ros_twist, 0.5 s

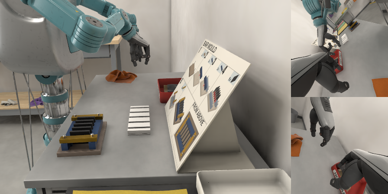R 429 -25 140, 0 0 -100, 87 50 0, 26, tips 15 19 125, 15 75 125, 6 44 74. L 414 120 130, 15 -6 -99, -30 95 -10, 27, tips 15 -18 124, 15 -77 125, 6 -43 74. Base. Camera 450 -1170 383, 0 94 -34, 100 -1 -3

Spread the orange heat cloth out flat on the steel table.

right_twist: {linear: {x: 0.000, y: 0.000, z: 0.000}, angular: {x: 0.00, y: 0.00, z: 0.00}}
right_gripper: {position: 0.026}
right_thumb: {thumb_x: 0.000, thumb_y: 0.000, thumb_z: 0.000}
right_index: {index_x: 0.000, index_y: 0.000, index_z: 0.000}
right_middle: {middle_x: 0.000, middle_y: 0.000, middle_z: 0.000}
left_twist: {linear: {x: 0.000, y: 0.000, z: 0.000}, angular: {x: -0.01, y: -0.01, z: 0.00}}
left_gripper: {position: 0.028}
left_thumb: {thumb_x: 0.000, thumb_y: 0.000, thumb_z: 0.000}
left_index: {index_x: 0.000, index_y: 0.000, index_z: 0.000}
left_middle: {middle_x: 0.000, middle_y: 0.000, middle_z: 0.000}
cmd_vel: {linear: {x: -0.121, y: 0.000}, angular: {z: 0.000}}
